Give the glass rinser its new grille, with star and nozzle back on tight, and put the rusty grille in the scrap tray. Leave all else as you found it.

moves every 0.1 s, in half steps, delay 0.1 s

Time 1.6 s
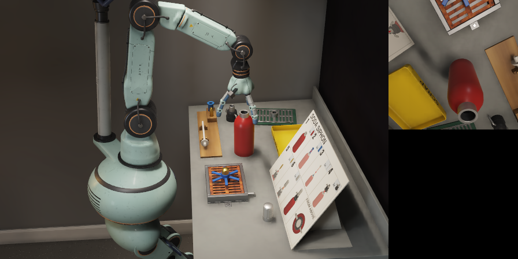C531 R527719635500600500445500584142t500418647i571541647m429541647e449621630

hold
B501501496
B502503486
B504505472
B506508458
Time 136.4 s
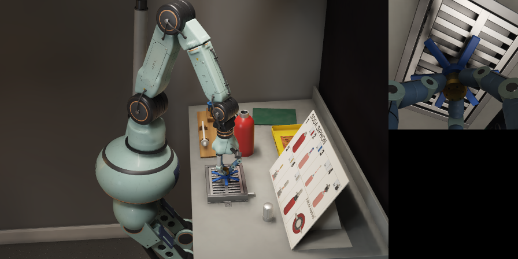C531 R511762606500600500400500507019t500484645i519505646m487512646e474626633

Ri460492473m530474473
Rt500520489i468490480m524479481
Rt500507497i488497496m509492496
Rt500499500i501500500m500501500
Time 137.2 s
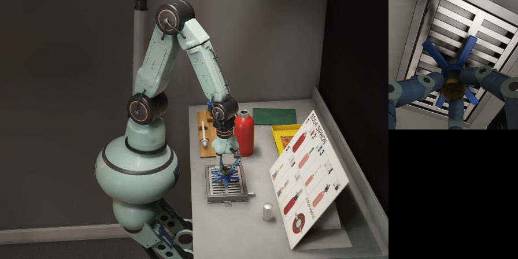C531 R511761606500600500400500509027t500480646i521506646m483514647e473626633

Rt500481501i514512501m480508500
Ri507507500m490504500
Ri503504500m498500500
Ri501502500m501499500
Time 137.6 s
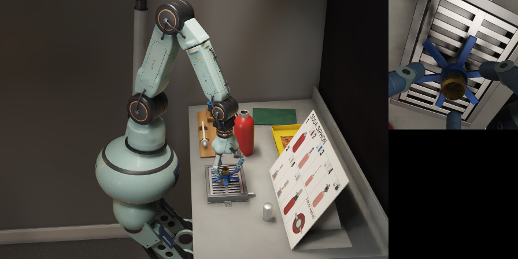C531 R511761606500600500400500509069t500457646i536519646m462523646e473626633

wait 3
R500498500
R500482500
R500464500
R498444501
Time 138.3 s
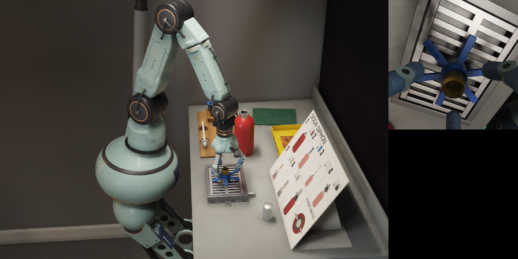C531 R511760606500600500400500509070t500457647i537521646m463522646e472626634

R494430502
R484422509
R475420516
R472432517
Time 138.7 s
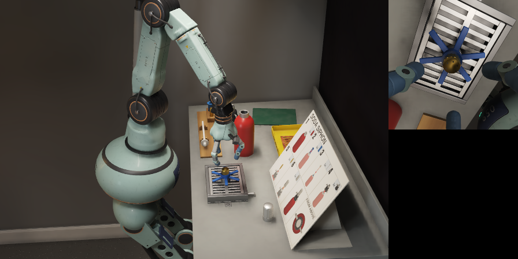C531 R509745607500600500400500509070t500457647i537521646m463522646e459622642

R475450514
R486474508
hold
hold
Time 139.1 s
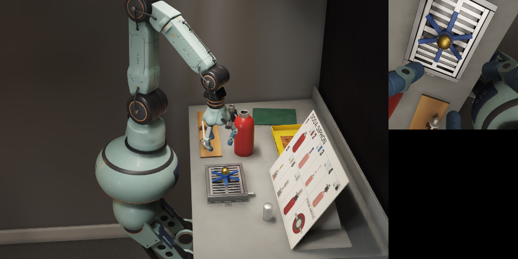C531 R504734610501600500400501509070t500457647i537521646m463522646e447620649

hold
hold
hold
hold
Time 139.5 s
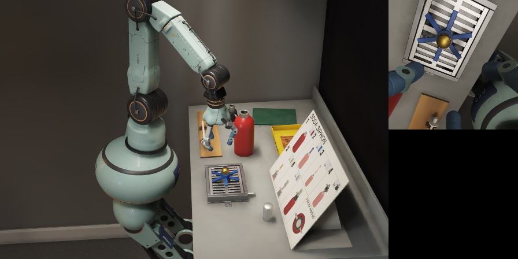C531 R504734610500600500400500509070t500457647i537521646m463522646e447620649

hold
hold
hold
hold
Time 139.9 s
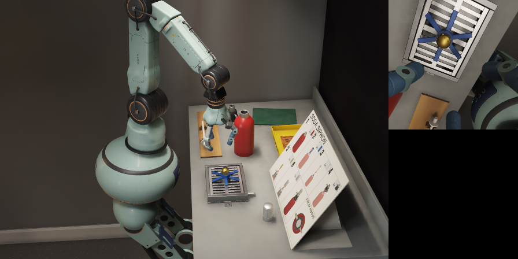C531 R504734610500600500400500509070t500457647i537521646m463522646e447620649

hold
hold
hold
hold
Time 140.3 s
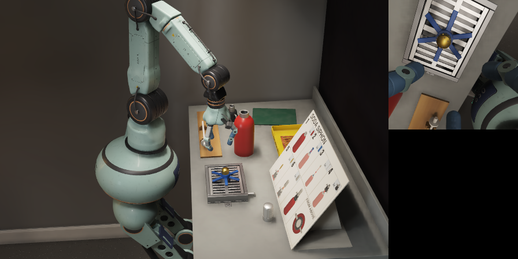C531 R504734610500600500400500509070t500457647i537521646m463522646e447620649

done
